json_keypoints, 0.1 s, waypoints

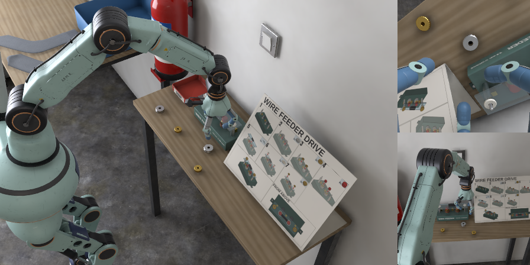R 526 -183 136, -1 -1 -100, 84 54 -1, 60, tips 0 -47 146, 30 17 137, -28 16 135. Base. Camera -75 -1178 1361, 32 60 -73, 88 -47 1
{"arm": {"points": [526.2, -182.3, 255.9, 491.7, -204.5, 136.2, 559.3, -161.4, 135.6], "thumb": [0.0, -47.4, 146.3], "index": [30.1, 17.2, 136.7], "middle": [-27.8, 16.1, 134.6]}, "base": [0.0, 0.0, 0.000]}

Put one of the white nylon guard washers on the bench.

{"arm": {"points": [566.3, -176.5, 262.3, 540.1, -192.5, 142.5, 592.0, -162.0, 142.2], "thumb": [0.0, -30.3, 132.8], "index": [25.0, 14.4, 132.1], "middle": [-20.5, 11.8, 132.3]}, "base": [-0.4, 0.1, 0.000]}
